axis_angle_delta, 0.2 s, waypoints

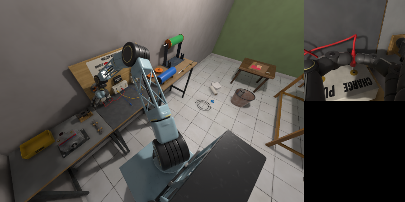R 820 130 50, 3 29 -96, -11 95 28, 4, tips 0 -16 158, 30 93 177, 0 11 160, -30 93 177. Base. Camera 1 154 829, 52 -41 -75, -62 -78 0

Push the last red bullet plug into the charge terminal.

position: 0.7 0.1 0.1; rotation: -0.22 0.86 -0.46 0.2; gripper: 0.0; thumb: 0.0 0.7 -0.4; index: 0.0 0.0 0.0; middle: 0.0 -1.6 -1.1; ring: 0.0 0.1 0.0
base: 0.0 0.0 0.0
